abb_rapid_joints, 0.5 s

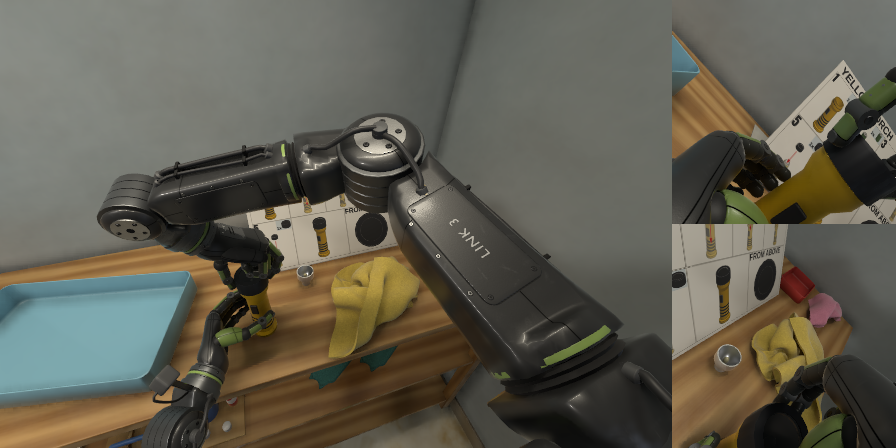R joints 108 -3 -105 77 97 -113 156, 463 -10 174, -1 0 -100, 13 -99 0, 50, tips 15 10 124, 24 76 125, 6 76 125, -10 40 63, -21 39 57. L joints -5 8 -22 115 -150 19 -113, 460 -5 93, 36 -93 0, -93 -36 1, 58, tips 15 -10 124, 21 -83 125, 4 -83 125, -12 -84 122, -28 -86 109. Torso joints 352. Base. Head -22 38. Camera 103 -31 553, 73 -30 -62, -37 -93 0
T_ROB_R: MoveAbsJ [107.5,-2.8,-105.3,76.8,97.2,-113.2,156.3], vmax, fine, tool0;
T_ROB_R: g_MoveTo 50.2;
T_ROB_R: Set_thumb [15.1,10.5,124.3];
T_ROB_R: Set_index [23.7,75.8,125.3];
T_ROB_R: Set_middle [5.6,75.5,124.8];
T_ROB_R: Set_ring [-9.7,40.1,63.4];
T_ROB_R: Set_little [-20.9,39.0,57.3];
T_ROB_L: MoveAbsJ [-5.1,8.1,-22.2,114.8,-150.5,18.6,-112.6], vmax, fine, tool0;
T_ROB_L: g_MoveTo 58.2;
T_ROB_L: Set_thumb [14.8,-10.0,124.3];
T_ROB_L: Set_index [21.0,-83.4,125.3];
T_ROB_L: Set_middle [4.0,-83.0,125.4];
T_ROB_L: Set_ring [-12.2,-84.0,121.9];
T_ROB_L: Set_little [-27.6,-85.7,109.4];
Set_torso [351.6];
Set_base [0.0,0.0,0.0];
Set_head [-22.0,38.1];

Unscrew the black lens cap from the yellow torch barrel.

T_ROB_R: MoveAbsJ [107.5,-2.8,-105.4,76.8,97.3,-113.2,156.2], vmax, fine, tool0;
T_ROB_R: g_MoveTo 35.2;
T_ROB_R: Set_thumb [18.9,53.8,112.3];
T_ROB_R: Set_index [21.7,51.8,119.3];
T_ROB_R: Set_middle [5.2,52.7,117.8];
T_ROB_R: Set_ring [-9.6,40.0,58.7];
T_ROB_R: Set_little [-20.6,39.1,53.5];
T_ROB_L: g_MoveTo 47.4;
T_ROB_L: Set_thumb [14.8,-15.0,124.3];
T_ROB_L: Set_index [21.0,-78.4,125.3];
T_ROB_L: Set_middle [4.1,-78.1,125.4];
T_ROB_L: Set_ring [-12.2,-78.1,121.9];
T_ROB_L: Set_little [-27.6,-80.7,109.4];
Set_base [0.0,-0.2,0.0];
